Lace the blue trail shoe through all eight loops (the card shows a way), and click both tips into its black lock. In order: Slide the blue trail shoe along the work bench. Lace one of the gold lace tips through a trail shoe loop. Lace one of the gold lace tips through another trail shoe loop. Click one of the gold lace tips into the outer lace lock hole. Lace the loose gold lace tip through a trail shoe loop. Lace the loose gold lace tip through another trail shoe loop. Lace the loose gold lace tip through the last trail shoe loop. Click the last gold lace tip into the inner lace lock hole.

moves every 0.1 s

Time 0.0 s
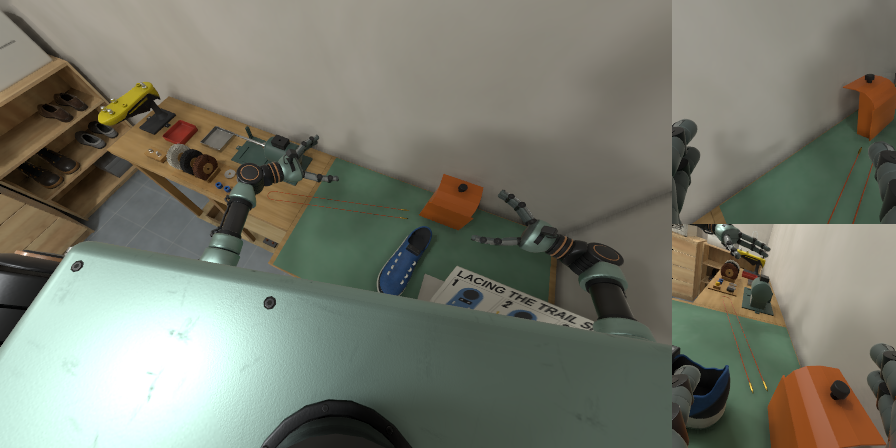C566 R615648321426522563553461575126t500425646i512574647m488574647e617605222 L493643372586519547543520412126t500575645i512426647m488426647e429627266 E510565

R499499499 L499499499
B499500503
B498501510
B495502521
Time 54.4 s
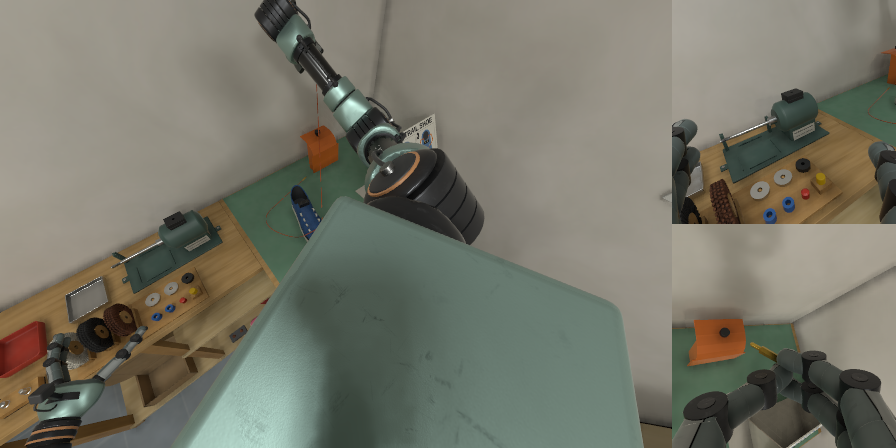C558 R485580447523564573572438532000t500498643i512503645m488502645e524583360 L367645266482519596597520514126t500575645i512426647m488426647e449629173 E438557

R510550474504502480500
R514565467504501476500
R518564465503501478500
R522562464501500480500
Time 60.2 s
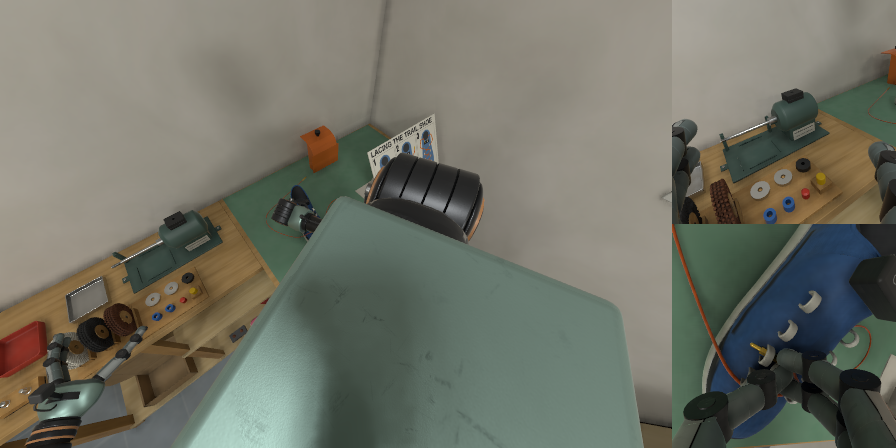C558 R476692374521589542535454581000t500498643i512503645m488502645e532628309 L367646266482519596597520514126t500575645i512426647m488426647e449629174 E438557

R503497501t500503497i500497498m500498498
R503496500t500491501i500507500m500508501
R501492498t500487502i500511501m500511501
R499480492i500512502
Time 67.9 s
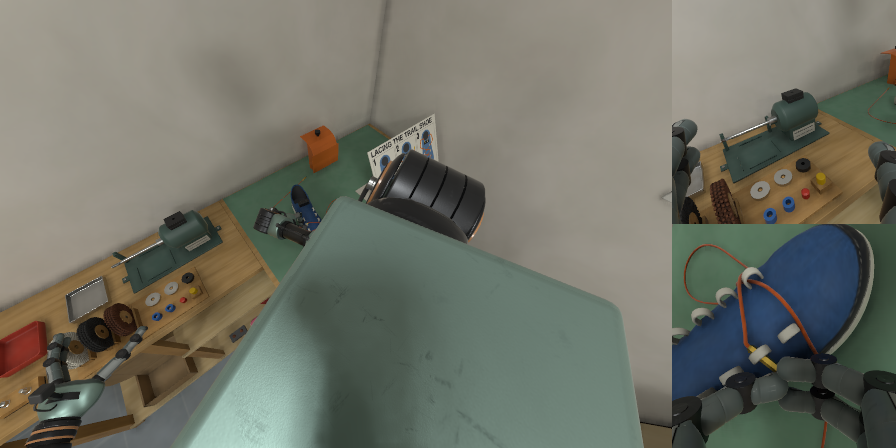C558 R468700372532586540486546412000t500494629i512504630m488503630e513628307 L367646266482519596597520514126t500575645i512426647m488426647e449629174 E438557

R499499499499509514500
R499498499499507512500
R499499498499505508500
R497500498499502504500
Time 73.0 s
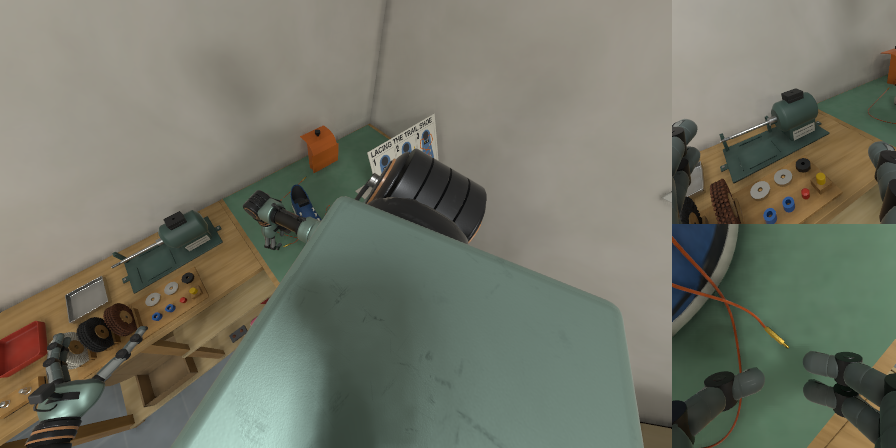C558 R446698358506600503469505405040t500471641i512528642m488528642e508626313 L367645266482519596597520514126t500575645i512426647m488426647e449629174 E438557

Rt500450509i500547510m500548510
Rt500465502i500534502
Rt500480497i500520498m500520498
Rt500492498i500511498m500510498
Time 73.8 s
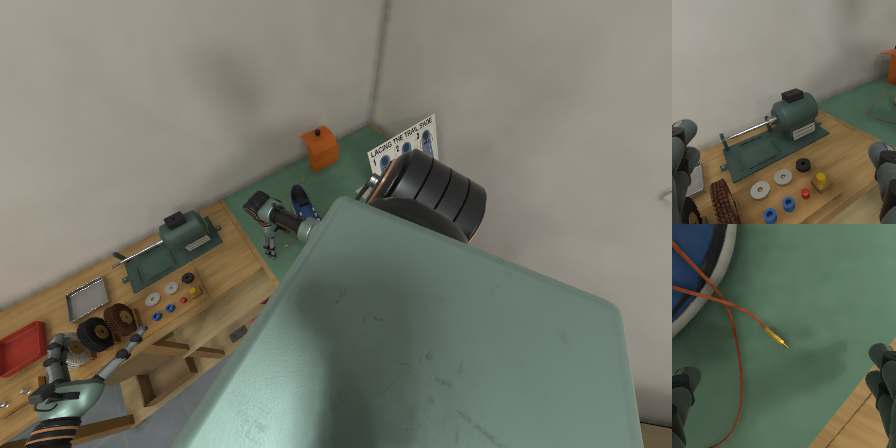C558 R446698358506600503465505406126t500428646i512571647m488571647e508626313 L367646266482519596597520514126t500575645i512426647m488426647e449629174 E438557

R504500501502539502500
R505500501502549503500t500509499i500490499m500490499
R506500501502551503500t500506499i500490499m500490499
R505500501502552502500t500505500i500489500m500489500
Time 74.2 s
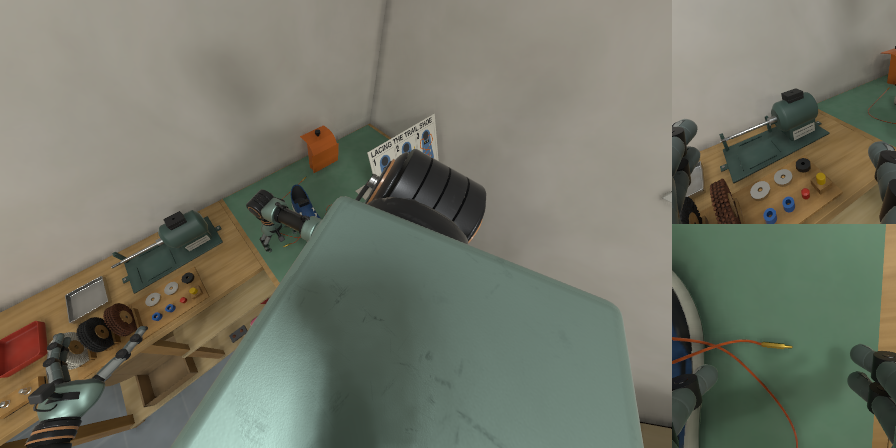C558 R448699358505600502414505450099t500441645i512557647m488556646e511626314 L367645266482519596597520514126t500575645i512426647m488426647e449629174 E438557

R505500501502551502500t500506500i500488500m500488500
R505499501502552502500t500507500i500488500m500487500
R505499501502552502500t500508500i500488500m500488500
R505500501501551502500t500508500i500488500m500488500
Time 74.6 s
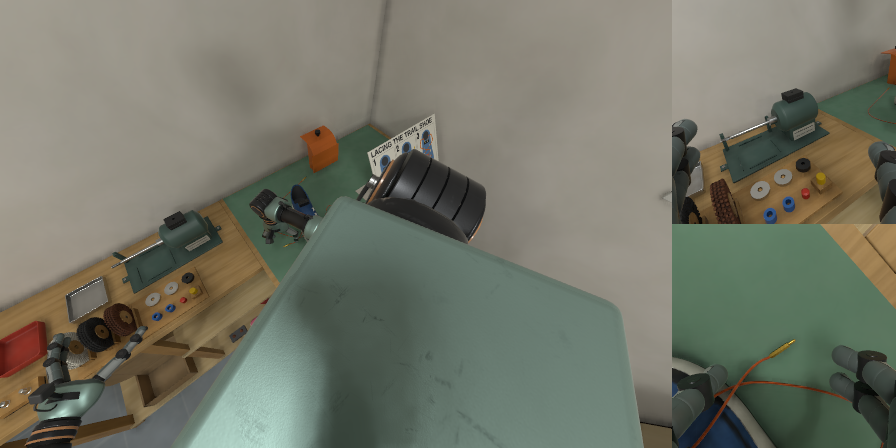C558 R450699359504600502402503520077t500449646i512543647m488542647e513626314 L367646266482519596597520514126t500575645i512426647m488426647e449629174 E438557

R505500501501552502500t500508500i500488500m500488500
R506499501501552502500t500509500i500488500m500488500
R505499500501552502500t500509500i500488500m500488500
R505499500501551502500t500509500i500488500m500488500
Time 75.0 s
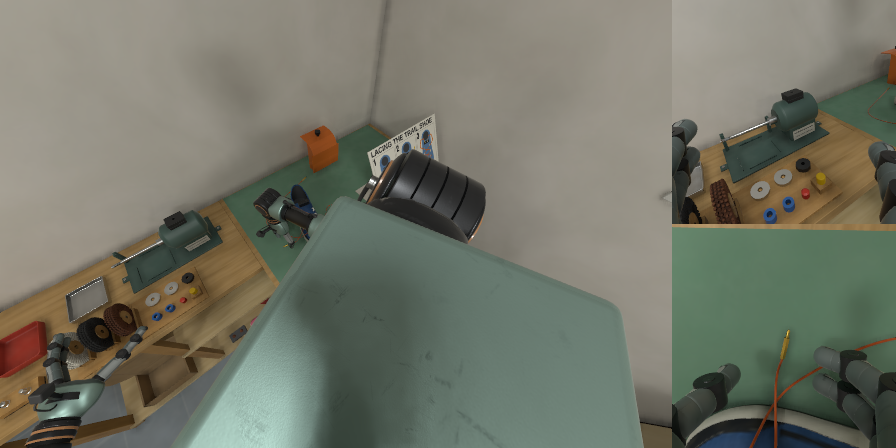C558 R451699359502600501440500580053t500459646i512529647m488528647e515626315 L367645266482519596597520514126t500575645i512426647m488426647e449629174 E438557

R505499500500552501500t500512500i500488500m500488500
R505499501500552501500t500512500i500488500m500489500
R505499501500552501500t500512500i500495500m500495500
R505499500500552501500t500512500i500495500m500495500
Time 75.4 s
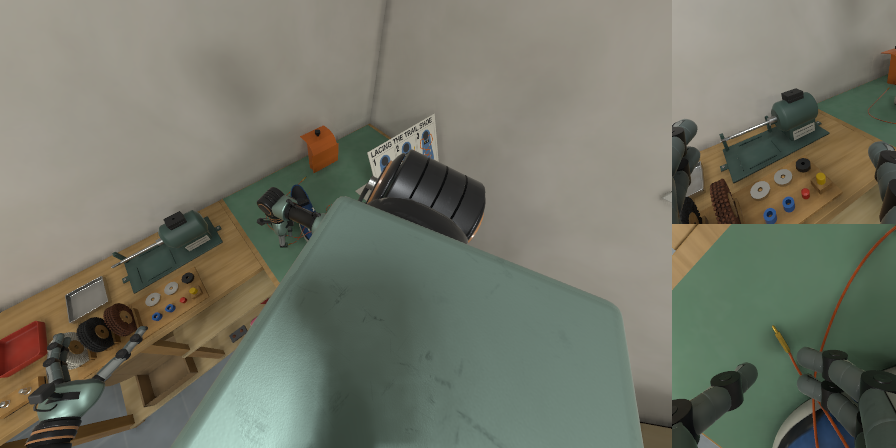C558 R453699360501600500509500600028t500472646i512518647m488517647e517626316 L367646266482519596597520514126t500575645i512426647m488426647e449629174 E438557

R505499500500548501500t500513500
R503500500500532501500t500502499i500496499m500497499
Rt500505498i500493498m500494498
R501499499500502500500t500502500i500499500m500499500
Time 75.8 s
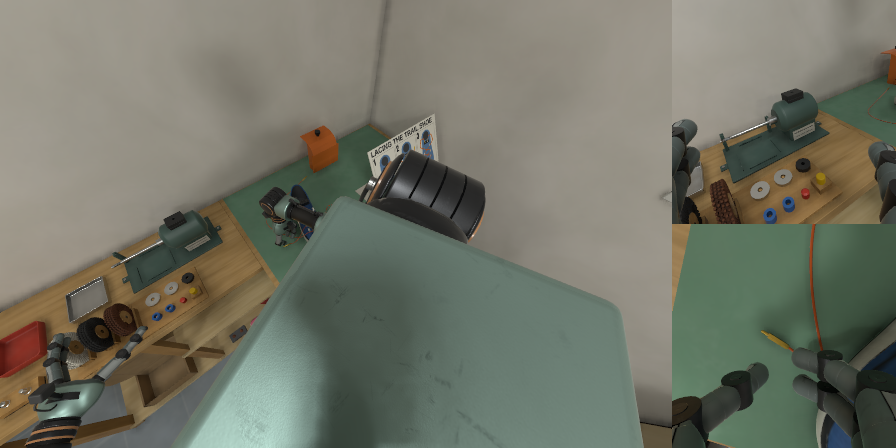C558 R454699360500600500545500590015t500480645i512513646m488513646e519626316 L367645266482519596597520514126t500575645i512426647m488426647e449629174 E438557

Rt500509498i500496499m500496499
Rt500512496i500494497m500493497
R501502500t500501501i500502501m500502501
R502517500
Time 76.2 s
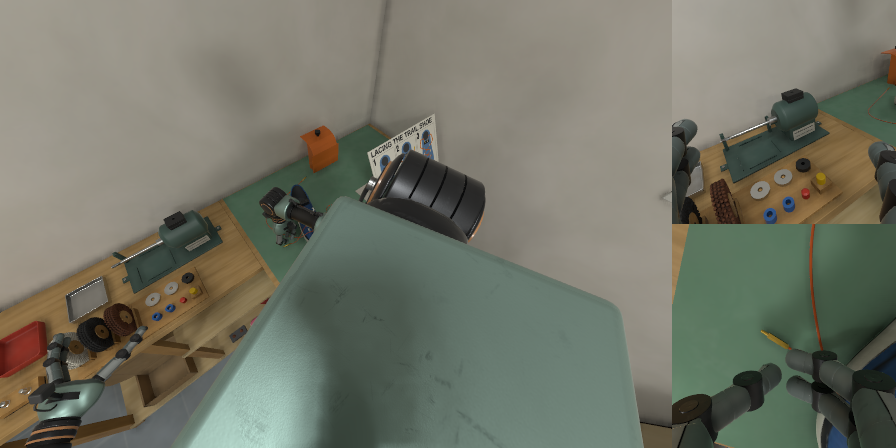C558 R454700360500600500545500590006t500488644i512511645m488510645e519626316 L367645266482519596597520514126t500575645i512426647m488426647e449629174 E438557

R503532500501501500500
R502529499
R501517499
Ri500501500m500501500
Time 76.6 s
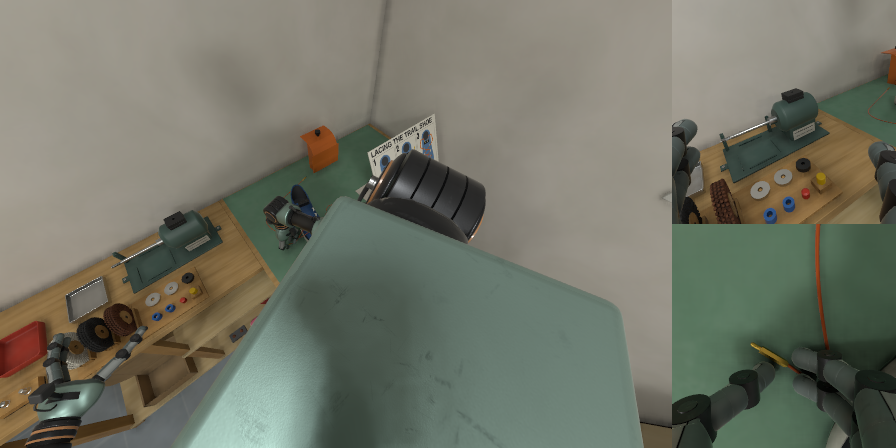C558 R454710360500600500545500589013t500484646i512514647m488514646e516626315 L367646266482519596597520515126t500575645i512426647m488426647e449629174 E438557

R502501499
hold
hold
R501501499t500504500i500495500m500497501
Rt500505500m500496501
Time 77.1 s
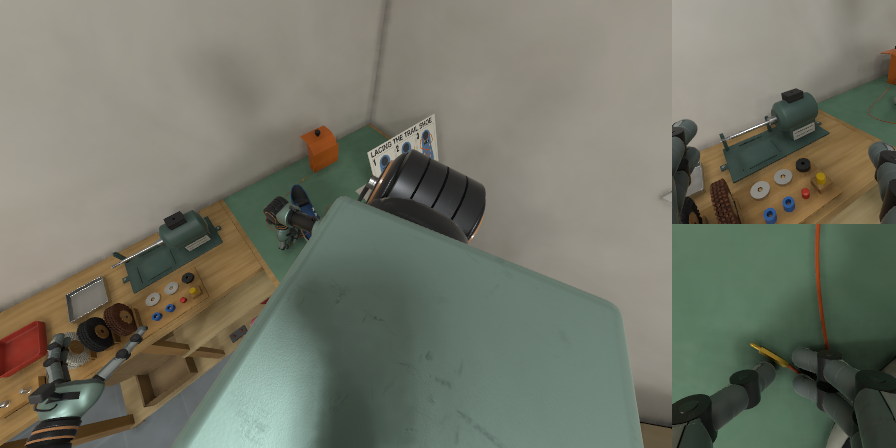C558 R454710360500600501545499589010t500486646i512513647m488513647e515626315 L367646266482519596597520515126t500575645i512426647m488426647e449629174 E438557

Rt500505500i500494500m500495500
Rt500505500i500494500m500494500
Rt500505500i500494500m500494500
Rt500505500i500494500m500495500
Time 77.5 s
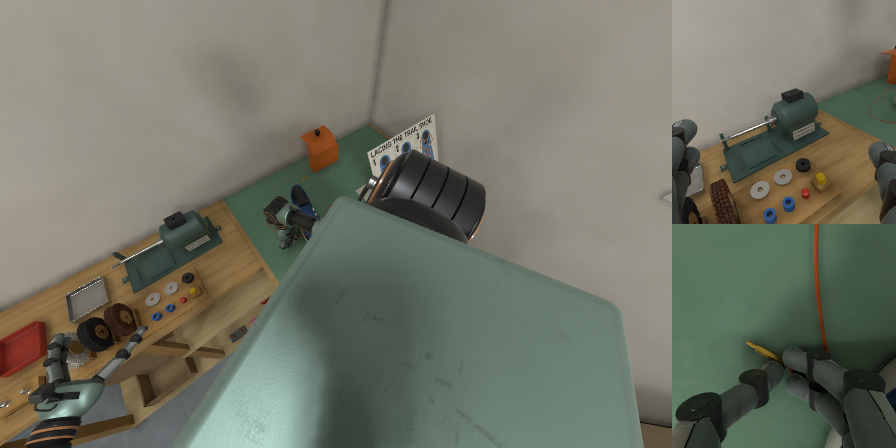C558 R454710360500600501545499589000t500492646i512506647m488508647e515626315 L367646266482519596597520515126t500575645i512426647m488426647e449629174 E438557

Rt500505500i500494500m500495500
Rt500505500i500494500m500495500
Rt500505500i500499499m500495500
Rt500504498i500496498m500497499
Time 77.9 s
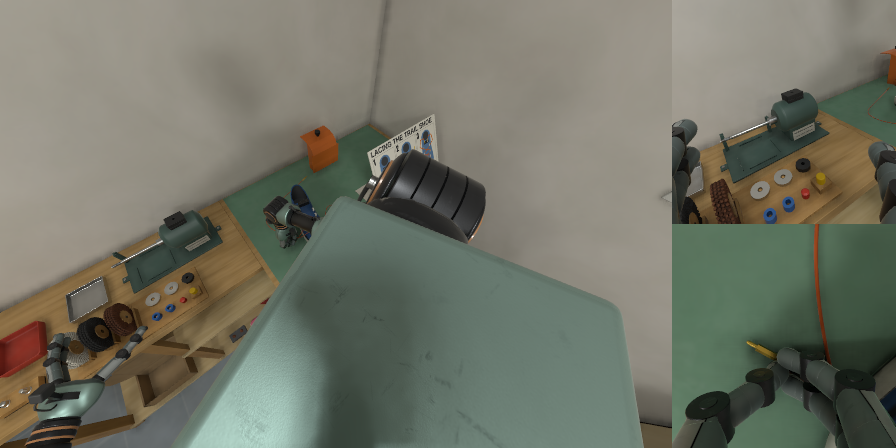C558 R454710360500600501545499589000t500495647i512503647m488504647e515626315 L367645266482519596597520515126t500575645i512426647m488426647e449629174 E438557

R502502498t500513493i500489494m500490495
Rt500520488i500483492m500485492
Rt500521487i500481490m500483491
Rt500520488i500482491
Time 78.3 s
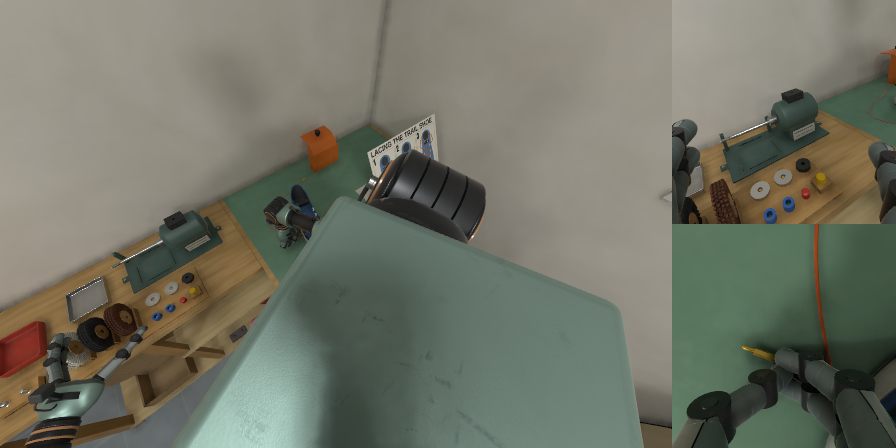C558 R454710360500600501545499589000t500498645i512502646m488502646e515626315 L367645266482519596597520514126t500575645i512426647m488426647e449629174 E438557

hold
hold
R501487498
R501476498
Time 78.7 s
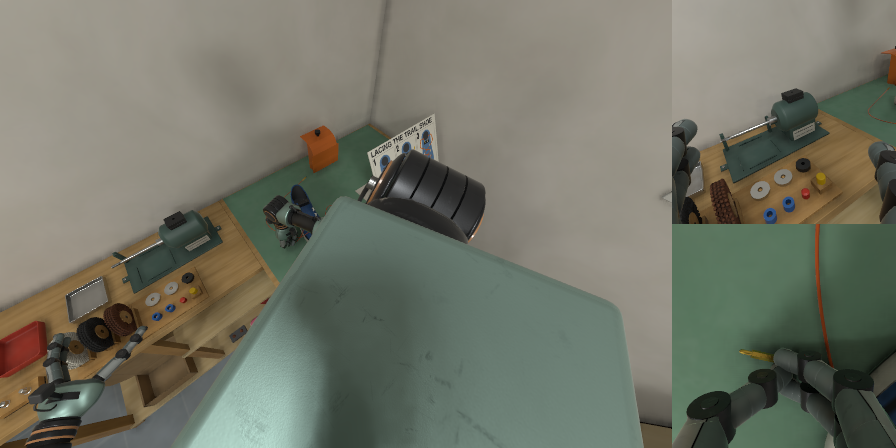C558 R454707360500600501545500589000t500498645i512500646m488502646e516626315 L367646266482519596597520514126t500575645i512426647m488426647e449629174 E438557

R501478500t500517490i500485493m500487494
Rt500519489i500485492m500486493
R501498499t500514493i500489495m500490496
Rt500509495i500493496m500494497
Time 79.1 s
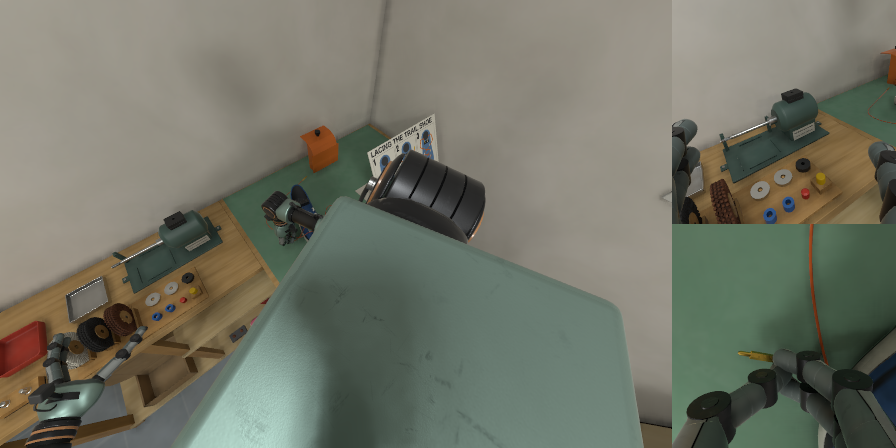C558 R455703360500600501545499589000t500497645i512500646m488502646e518626315 L367645266482519596597520514126t500575645i512426647m488426647e449629174 E438557

hold
Ri500493497
R501494499t500508496i500495497m500495497
R501486499t500499498i500503499m500502499
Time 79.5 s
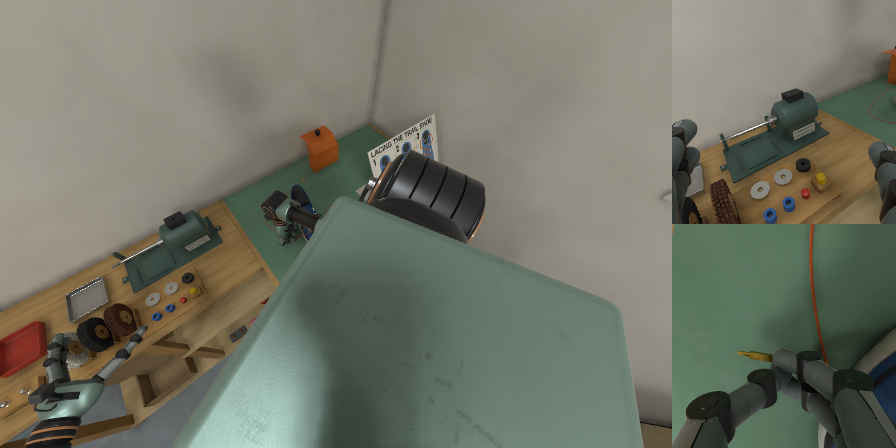C558 R455702360500600500545500589000t500497645i512500646m488503646e519626315 L367646266482519596597520514126t500575645i512426647m488426647e449629174 E438557

R501484499t500490500i500512500m500510500
Rt500487501i500515501m500512501
R500497500499500500500m500510501
R500499500i500507501
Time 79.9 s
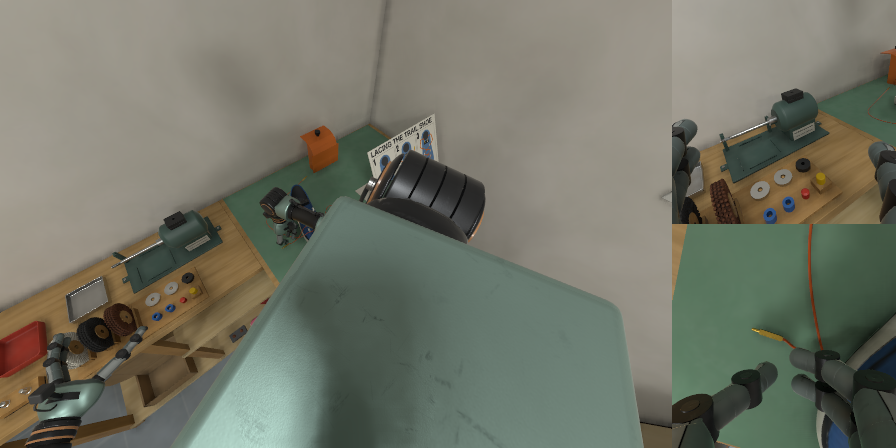C558 R454699360500600500545500589011t500485646i512514646m488514647e519626316 L367645266482519596597520514126t500575645i512426647m488426647e449629174 E438557

hold
hold
hold
R498517499501486500500
R494533499501475500500
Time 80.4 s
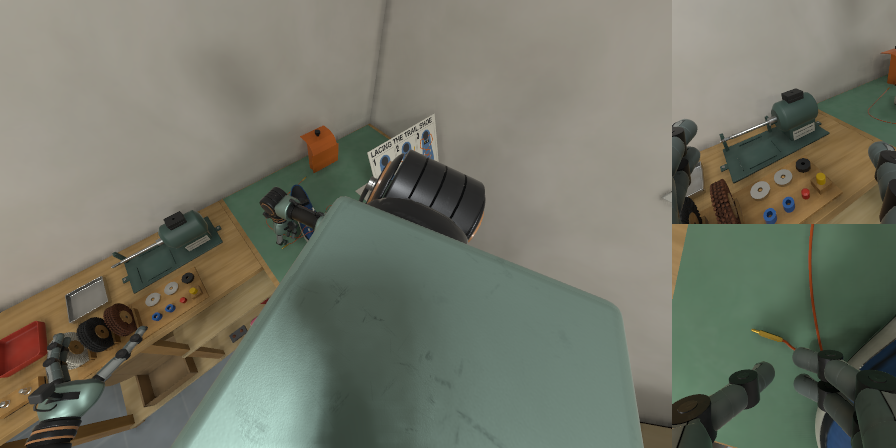C558 R454701360500600500540500592014t500484646i512515647m488515647e518626316 L367645266482519596597520514126t500575645i512426647m488426647e449629174 E438557

R495532498500480500500
R498517499500492500500
R501506499
hold
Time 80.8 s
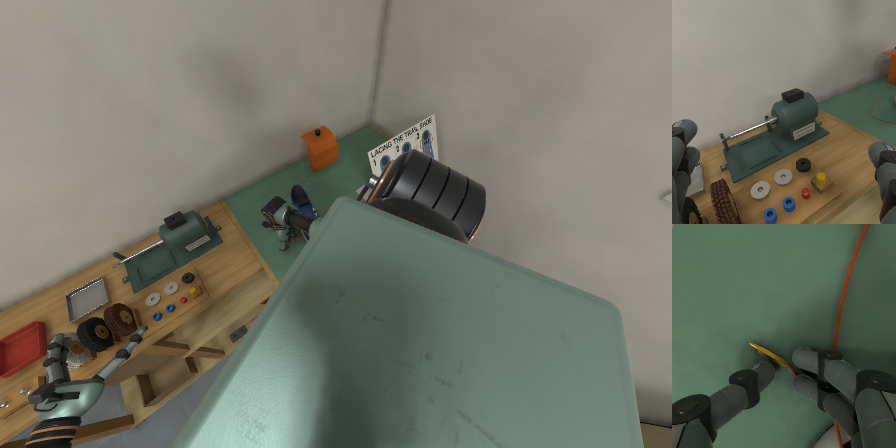C558 R453710360501600500522500597013t500484646i512515647m488514646e514626315 L367646266482519596597520515126t500575645i512426647m488426647e449629174 E438557

hold
hold
Rt500505500i500496500m500497501
Ri500495500m500496501
Rt500506500i500495500m500496500
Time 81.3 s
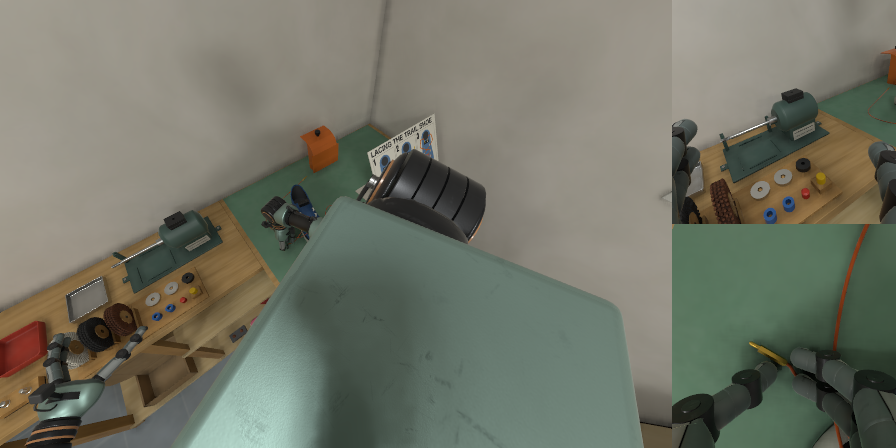C558 R453710360500600500522499597008t500487646i512512647m488513647e513626315 L367646266482519596597520515126t500575645i512426647m488426647e449629174 E438557

Rt500506500i500495500m500495500
Rt500506500i500495500m500495500
Rt500506500i500495500m500495500
Rt500506500i500495500m500495500
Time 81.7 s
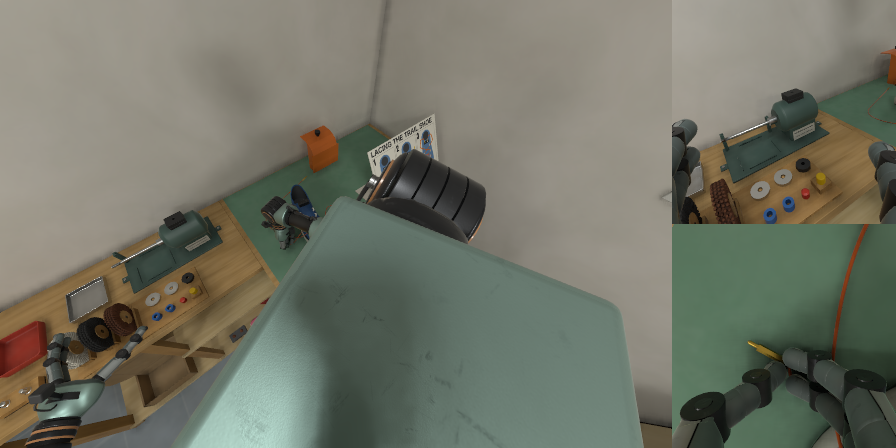C558 R452710360500600500522499597000t500494646i512507647m488508646e513626315 L367645266482519596597520515126t500575645i512426647m488426647e449629174 E438557

Rt500505500i500494500m500495500
Ri500494499
Ri500495499m500495500
Rt500503498i500497498m500498499
R501500498t500511495i500491496m500493497
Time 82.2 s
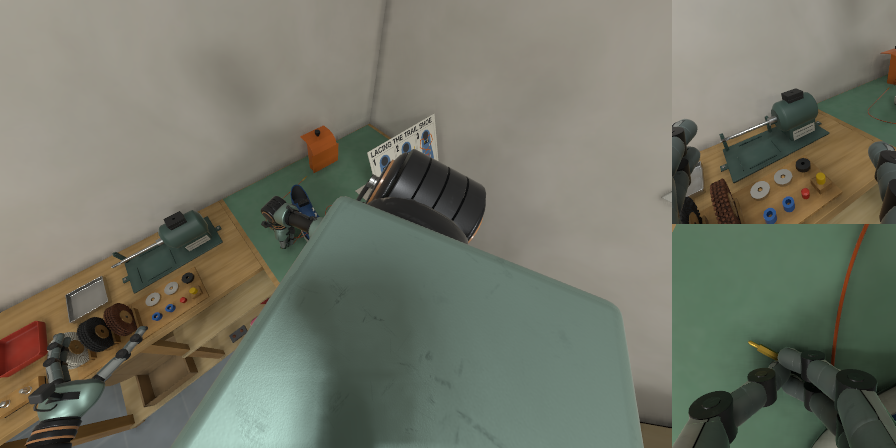C558 R452710360500600500522500597000t500496647i512504648m488505647e513626315 L367646266482519596597520515126t500575645i512426647m488426647e449629174 E438557

R501489498t500519489i500485492m500487493
R501477498t500522486i500482490m500483491
R502479500t500521487
R502491499
